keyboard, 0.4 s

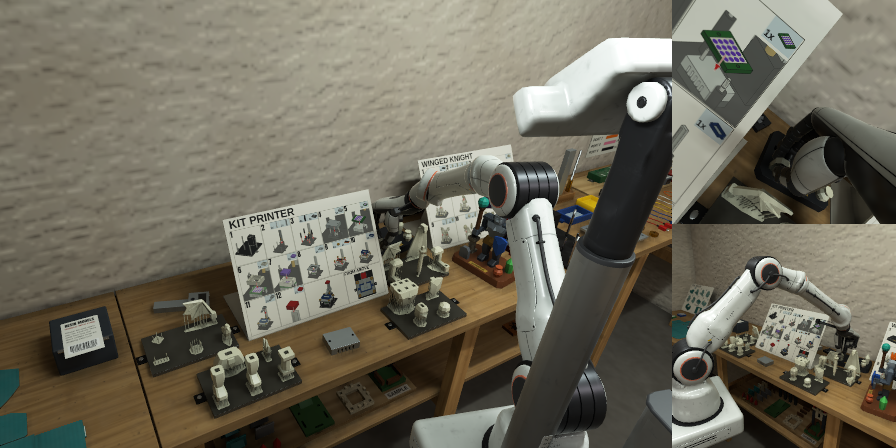R 189 793 1257, -4 100 4, -59 -6 81, 6, tips 21 52 176, 33 80 178, 9 81 177, -14 61 79, -31 59 72. Base. Camera 853, 3 51 86, 100 -6 0

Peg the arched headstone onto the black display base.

> a1 f6 w1 x6 thumb -2 -19 7 index 2 9 4 middle 1 9 5
